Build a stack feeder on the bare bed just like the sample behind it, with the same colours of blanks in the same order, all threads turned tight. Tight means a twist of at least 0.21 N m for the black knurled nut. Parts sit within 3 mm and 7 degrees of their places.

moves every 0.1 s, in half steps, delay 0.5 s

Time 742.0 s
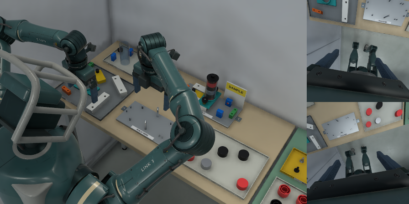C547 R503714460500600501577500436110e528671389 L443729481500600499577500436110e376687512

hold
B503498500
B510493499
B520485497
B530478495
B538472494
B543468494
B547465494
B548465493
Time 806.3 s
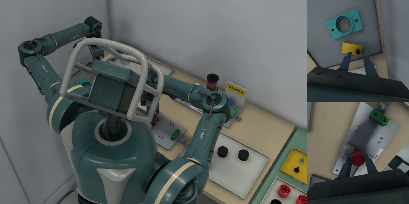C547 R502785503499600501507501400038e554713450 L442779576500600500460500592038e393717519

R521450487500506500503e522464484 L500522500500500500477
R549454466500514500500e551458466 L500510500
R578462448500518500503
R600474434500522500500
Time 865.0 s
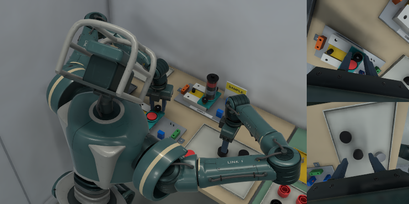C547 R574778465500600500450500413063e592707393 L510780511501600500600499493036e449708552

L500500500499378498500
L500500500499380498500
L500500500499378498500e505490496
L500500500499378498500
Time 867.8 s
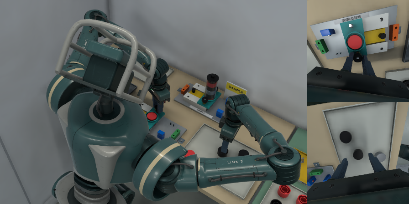C547 R574779465500600500450500413063e592707393 L510781511501600500470500595026e449706551

L502500499503620501500
L502500499503620501500
L501500497500622500500
L501500497500622500500
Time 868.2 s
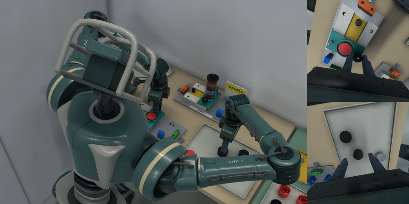C547 R574779465500600500450500413063e592707393 L510781511500600500553500585026e449707552

L501500497500622500500e500502500
L501500497501622502500
L499500498501620502500
L499500498501622502500
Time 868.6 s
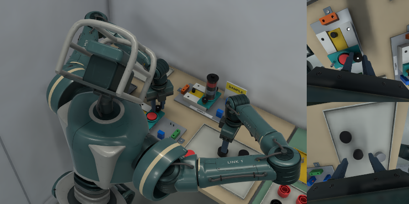C547 R574779465500600500450500413063e592707393 L510781511500600500599500515026e449708552

L499500498501622502500e502498499
L499500498501620502500
L499500498504620503500
L499500498504604503500
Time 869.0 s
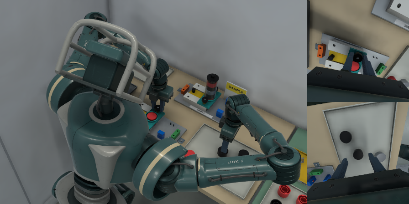C547 R574779465500600500450500413063e592707393 L510781511501600500582499443026e449708552

L499500498503584501500
L499500498501550502500
hold
hold
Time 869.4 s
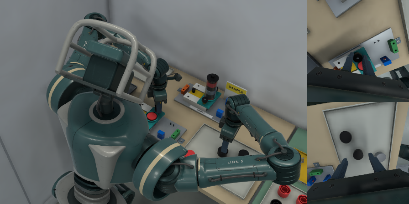C547 R574779465500600500450500413063e592707393 L510781511501600499510499401026e449709552

hold
L499500498502470499510
L500500500502438499500e502492499
L500500500500412500500
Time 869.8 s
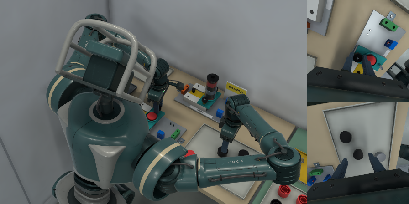C547 R574779465500600500450500413063e592707393 L510781511500600499461499408026e449710552

L500500500499396498500
L500500500499386498500e499492498
L500500500499386498500
L500498500499388498500
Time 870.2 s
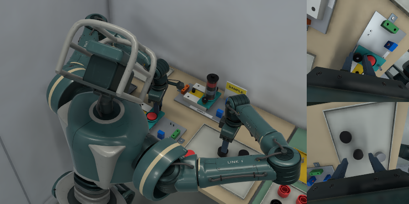C547 R574779465500600500450500413063e592707393 L510781511500600500474500404033e449710552

L500500500499388498500
L500500500500386500500e504492498
L500500500500386500500
L500500500499386498500
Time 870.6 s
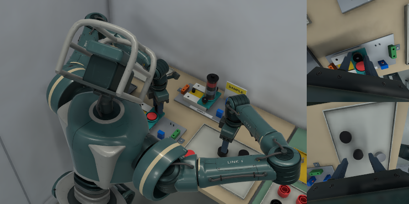C547 R574779465500600500450500413063e592707393 L510781511500600500546500411036e449709552

L501500502499386498500
L501500502499386498500e500494500
L500500500499388498500
L500500500499386498500
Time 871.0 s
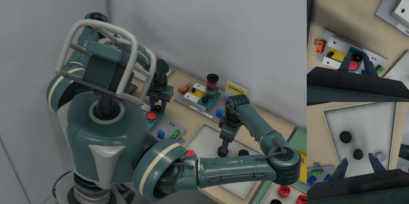C547 R574779465500600500450500413063e592707393 L510781510500600500596500472036e450708552

L500500500499388498500e503490496
L500500500499402498500
L500500500500426500479
L500500500500484500500
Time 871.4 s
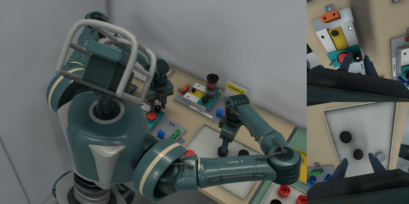C547 R574778465500600500450500413063e592707393 L510781511500600501586499550036e450707552

L500500500500544500500
L500500500500586500500
L500500500501606502500
L500500500501614502500e502498499
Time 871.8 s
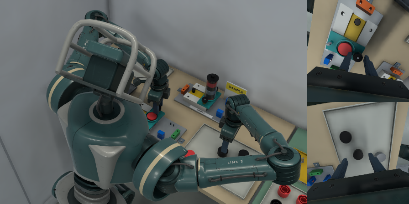C547 R574779465500600500450500413063e592707393 L510781511501600501530499595036e450706551

L500500500501616502500
L500500500501618502500
L500500500501616502500
L500500500501616502500
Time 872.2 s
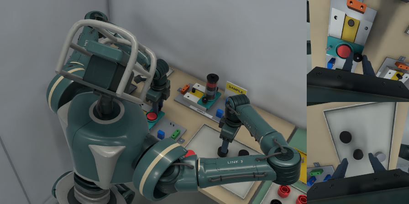C547 R574779465500600500450500413063e592707393 L510781511501600500560499580026e450707552

L500500500501616502500e504498498
L500500500501616502500
L500500500503614501500
L500498500503600501500
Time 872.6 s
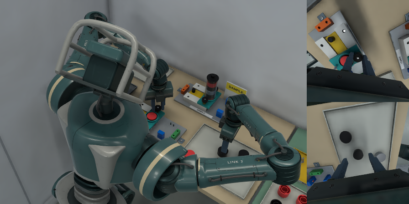C547 R574779465500600500450500413063e592707393 L510781511501600500600499509026e449707552

L500498500503586501500
L500500500501568502500
L500500500501554502500
L499500498501536502500
